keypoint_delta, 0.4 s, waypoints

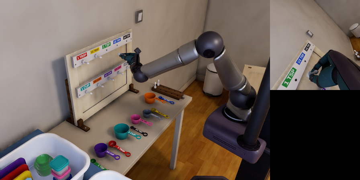R -60 514 1193, -79 6 61, 61 0 79, 0, tips 15 37 125, 16 55 126, 7 44 67, -10 41 60, -21 41 54. Base. Camera 904, 1 52 85, 100 -1 0

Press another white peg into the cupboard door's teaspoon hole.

R483503507499488500499488500t501505498i501495498m500500501r500499499l500500500 B500500500
